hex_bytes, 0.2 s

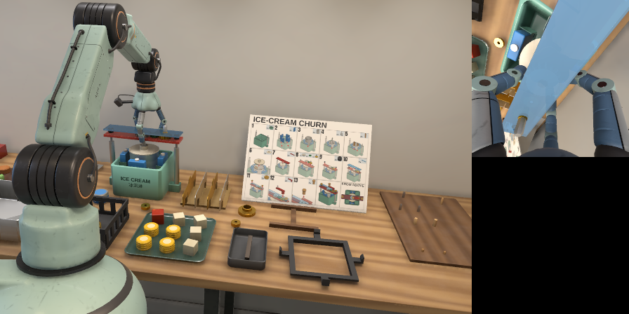R -278 482 1303, -1 100 0, 15 0 99, 57, tips 0 -47 147, 25 17 146, -27 17 145. Base. Camera 679, 2 39 92, 100 -5 0

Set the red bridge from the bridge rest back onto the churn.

80180083B800800800B44800800800800800800800800800800800800
